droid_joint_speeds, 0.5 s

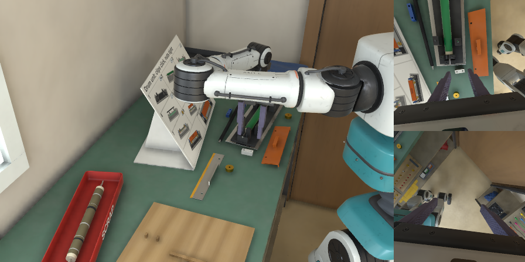R joints -2 114 35 121 -52 103 -136, 290 -331 321, 0 0 -100, 0 -100 0, 128. L joints 97 73 -105 129 87 -82 20, 346 295 79, 1 0 -100, -59 -81 0, 50. Torso joints 362. Base. Camera -620 752 782, 80 -24 -55, -28 -96 1

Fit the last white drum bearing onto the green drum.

[0.00, 0.00, 0.00, 0.00, 0.00, 0.00, 0.00, 0.00, -0.15, 0.06, -0.08, 0.02, -0.19, 0.14, 0.00, 0.61, 0.000, 0.000, 0.000, 0.000]
